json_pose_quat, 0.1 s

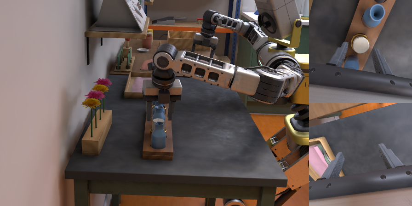R 352 -325 912, 17 2 -99, -98 -11 -17, 80. L 464 438 902, 8 -26 -96, -96 -29 0, 56. Base. Camera 346 1585 1352, 11 -94 -33, -99 -13 3
{"right": {"position": [0.352, -0.325, 0.912], "rotation": [0.064, -0.743, 0.664, -0.059], "gripper": 0.080}, "left": {"position": [0.464, 0.438, 0.902], "rotation": [0.080, 0.795, -0.591, 0.109], "gripper": 0.056}, "base": [0.000, 0.000, 0.000]}

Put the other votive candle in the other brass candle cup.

{"left": {"position": [0.460, 0.436, 0.921], "rotation": [0.080, 0.795, -0.591, 0.108]}}
